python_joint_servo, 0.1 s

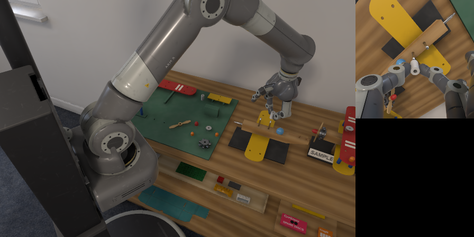R joints 4 39 -6 87 -8 62 -106, 676 -70 958, 3 6 -100, 25 97 7, 10, tips 0 -17 176, 30 97 176, 0 16 178, -30 95 176. Torso joints 772. Base. Camera -50 -518 1636, 40 63 -67, 84 -55 -2
arm.servo_j([0.075, 0.682, -0.097, 1.520, -0.133, 1.090, -1.858])
arm.gripper.move(0.010)
arm.move_thumb(0.000, -0.017, 0.176)
arm.move_index(0.030, 0.097, 0.176)
arm.move_middle(0.000, 0.016, 0.178)
arm.move_ring(-0.030, 0.095, 0.176)
torso.move(0.772)
base.move(0.000, 0.000, 0.000)

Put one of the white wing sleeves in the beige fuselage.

arm.servo_j([0.076, 0.693, -0.095, 1.524, -0.127, 1.072, -1.855])
arm.gripper.move(0.000)
arm.move_thumb(0.000, -0.008, 0.172)
arm.move_middle(0.000, 0.001, 0.172)
arm.move_ring(-0.030, 0.096, 0.176)
